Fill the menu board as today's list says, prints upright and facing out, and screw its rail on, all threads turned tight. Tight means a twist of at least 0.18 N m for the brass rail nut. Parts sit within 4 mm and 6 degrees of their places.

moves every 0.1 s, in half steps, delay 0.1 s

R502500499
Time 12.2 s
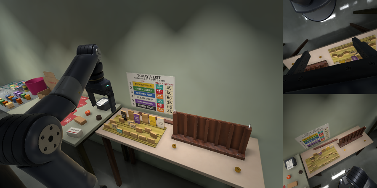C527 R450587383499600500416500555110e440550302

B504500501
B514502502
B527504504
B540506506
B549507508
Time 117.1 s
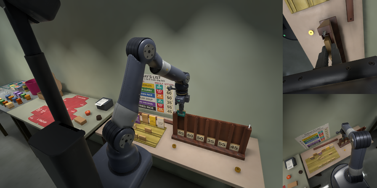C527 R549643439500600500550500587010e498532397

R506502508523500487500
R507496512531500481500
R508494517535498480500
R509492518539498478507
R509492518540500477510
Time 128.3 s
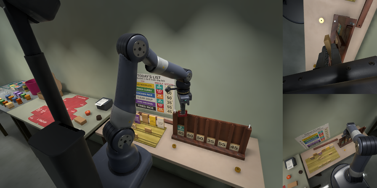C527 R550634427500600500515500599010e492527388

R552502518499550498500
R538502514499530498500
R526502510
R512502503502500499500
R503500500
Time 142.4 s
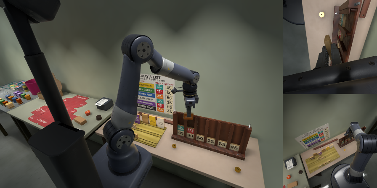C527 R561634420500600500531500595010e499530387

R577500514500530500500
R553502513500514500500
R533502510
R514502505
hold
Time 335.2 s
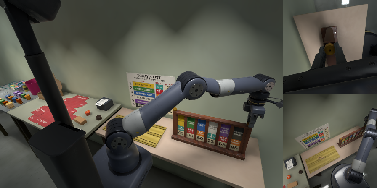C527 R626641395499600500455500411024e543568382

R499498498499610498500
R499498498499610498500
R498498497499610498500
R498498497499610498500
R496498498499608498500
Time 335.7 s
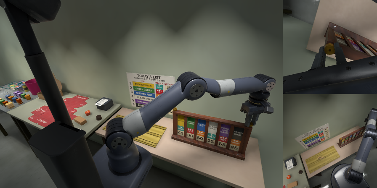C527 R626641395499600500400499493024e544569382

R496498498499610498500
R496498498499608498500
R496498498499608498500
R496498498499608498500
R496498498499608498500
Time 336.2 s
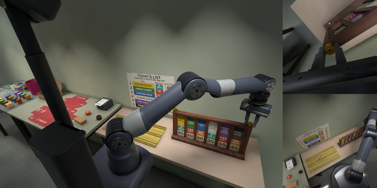C527 R626641395499600501442499582024e543569382

R496498498499608498500
R496498498499612498500
R496498498497608500500
R496498498497610500500
R496498498500610500500
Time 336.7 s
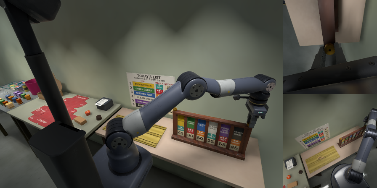C527 R626641395499600501540499592024e543568382

R497498500500610500500
R497498500498610501500
R497498500500608500500
R497498500500608500500
R497498500500610500500
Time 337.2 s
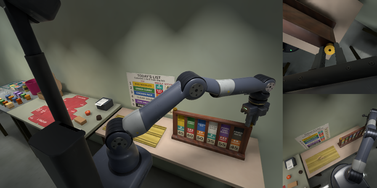C527 R626641395500600501599500514024e543568382

R497498500500612500500
R497498500500612500500
R497498500500608500500
R497498500500602500500
R497498500500562500500
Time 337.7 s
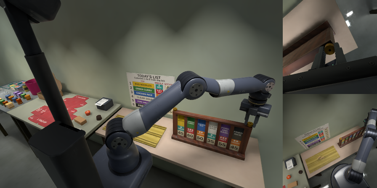C527 R626641395500600500564500423024e543568382

R497498500500526500500
hold
hold
R497498500500498500510
R497498500500498500509
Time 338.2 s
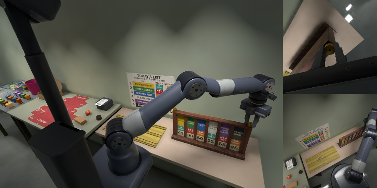C527 R626641395500600500547500412024e543568382

hold
hold
R499498498500494500512
R499498498500458500500
R497498500500418500500
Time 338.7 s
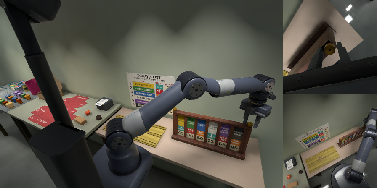C527 R626641395500600500553500415041e543568382

R497498500500398500500
R497498500500396500500
R499498498500394500500
R497498500500394500500
R497498500500396500500
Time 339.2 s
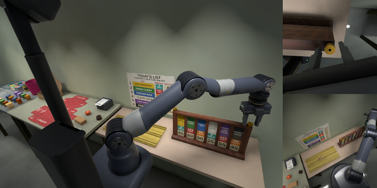C527 R626641395500600500600500493045e543568382

R498498501500404500500
R500498500500440500500
R497500500500478500500
hold
R497498500500500500460
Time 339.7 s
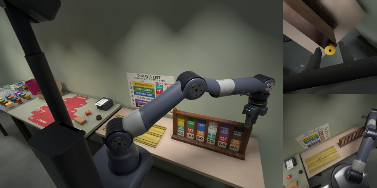C527 R626641395500600501588500548045e543568382

R499496498500502500460
R499498498500502500460
R497498500500500500500
hold
hold
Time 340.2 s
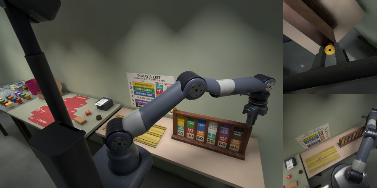C527 R626641395500600501588500547024e543568382

R497500500500508500500
R497500500500544500500
R497500500500582500500
R497500500500600500500
R497500500500604500500
R497500500500606500500
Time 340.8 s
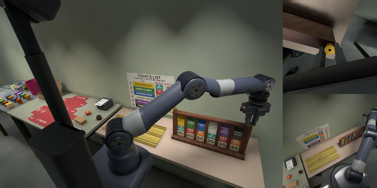C527 R626641395500600500600500498024e543568382

R497500500500606500500
R497500500500602500500
R497500500500598497500
R497498500500470500500
hold
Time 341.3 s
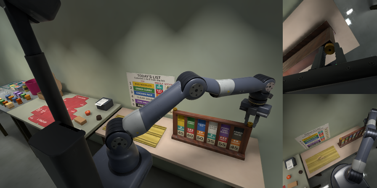C527 R626641395500600500557500418024e543568382

hold
hold
hold
R497498500500508500500
R497498500500516500500
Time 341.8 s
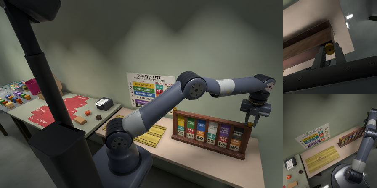C527 R626641395500600500579501439023e543568382

R497498500500520500500
R497498500500518500500
R497498500500512500500
hold
R497498500500504500500
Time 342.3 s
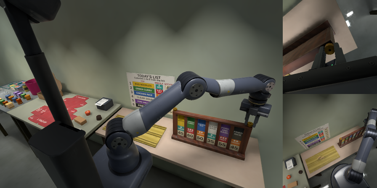C527 R626641395499600500571501430023e543568382

hold
hold
R497498500500506500500
R497498500500510500500
R497498500500514500500
R497498500500514500500
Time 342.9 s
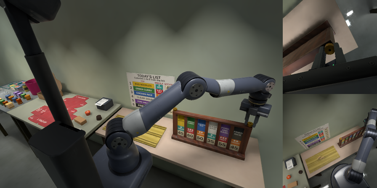C527 R626641395499600500569501427023e543568382

hold
hold
R497498500500504500517
hold
R497498500500502500500
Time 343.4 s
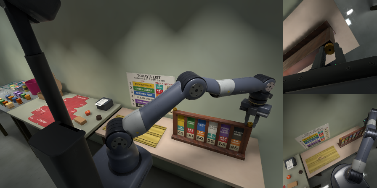C527 R626641395499600500565501424026e543568382

hold
R499496498500500500530
R499486498
R497472500
R495452496
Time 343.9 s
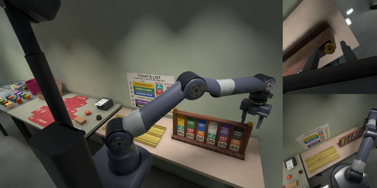C527 R626640395499600500564501423058e543568382

R491438489
R481432469
R471438452
R466448446
R468460449
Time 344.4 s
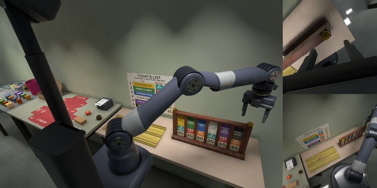C527 R623625389500600500564501423070e539560379

R475472461
R482482473
R490492487
R496496495
hold
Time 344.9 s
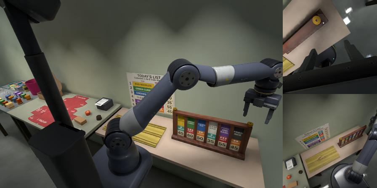C527 R617618380499600501564501423070e533552374

hold
hold
hold
hold
hold
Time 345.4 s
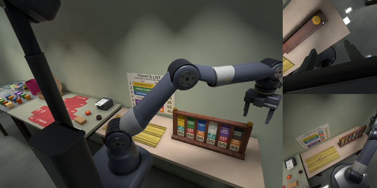C527 R617618380499600500564501423070e533552374

hold
hold
hold
hold
hold
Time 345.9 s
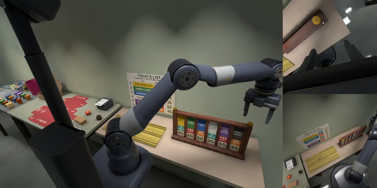C527 R617618380499600500564501423070e533552374

done
